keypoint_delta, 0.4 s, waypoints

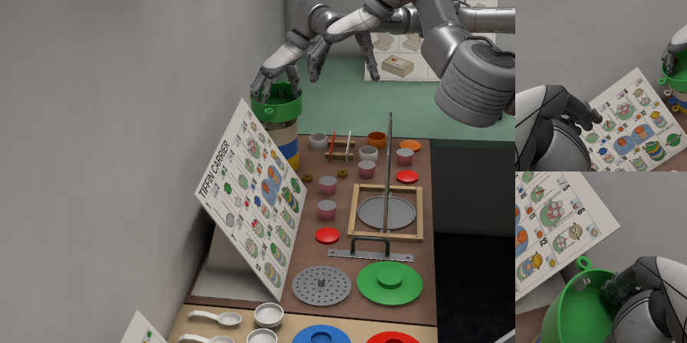R 8 747 1534, 0 100 0, -91 0 -42, 91, tips 11 4 136, 25 112 135, 6 110 136, -11 113 132. L 143 554 1254, 0 100 0, 98 0 -20, 104, tips 9 10 133, 25 -112 135, 6 -113 135, -11 -113 131. Base. Camera 950, -4 53 85, 100 7 0

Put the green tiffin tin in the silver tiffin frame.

R573466449513499504490500494t495458482i500500500m501525491r495512495 L501500500500499500500499500 B500500500
